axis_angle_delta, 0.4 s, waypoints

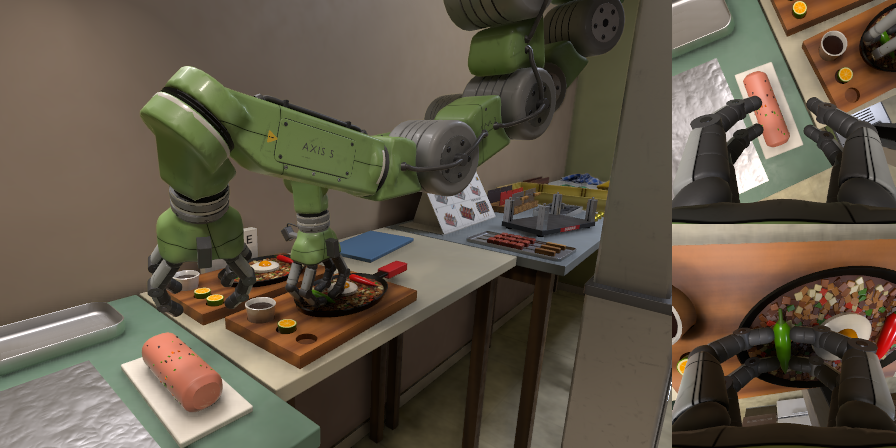R 345 278 34, 0 -12 -99, 2 -99 12, 13, tips 18 -16 130, 18 13 130, -18 12 130, -18 -13 130. L 285 553 149, 45 -21 -86, -43 -90 0, 49, tips 18 33 147, 18 -33 147, -18 -33 147, -18 33 146. Base. Camera -191 801 365, 67 -70 -23, -72 -69 1

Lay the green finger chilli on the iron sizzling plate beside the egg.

right position: 0.0 0.0 0.6; gripper: 2.4; thumb: 0.0 -0.7 0.1; index: 0.0 0.7 0.0; middle: 0.0 0.7 0.0; ring: 0.0 -0.7 0.0
left position: 0.0 0.0 0.0; rotation: 0.80 0.60 0.03 0.1; gripper: 4.9; thumb: 0.0 0.0 0.0; index: 0.0 0.0 0.0; middle: 0.0 0.0 0.0; ring: 0.0 0.0 0.1
base: 0.0 0.0 0.0
